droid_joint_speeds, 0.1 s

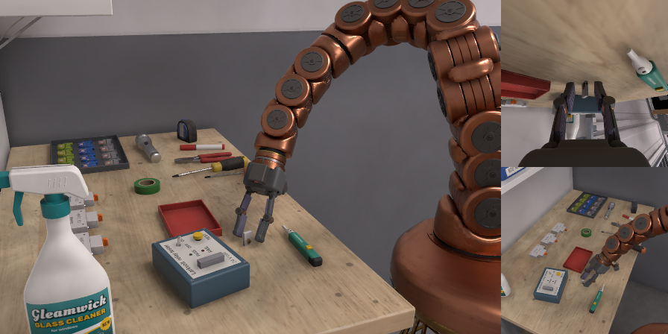R joints -13 7 25 31 -18 10 -80, 454 207 23, 3 61 -80, -100 3 -1, 34. Torso joints 569. Camera 118 972 472, 38 -86 -35, -91 -41 1

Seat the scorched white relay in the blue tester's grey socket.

[0.16, -0.10, -0.35, 0.24, 0.56, -0.46, 0.83, 0.70, 0.000]
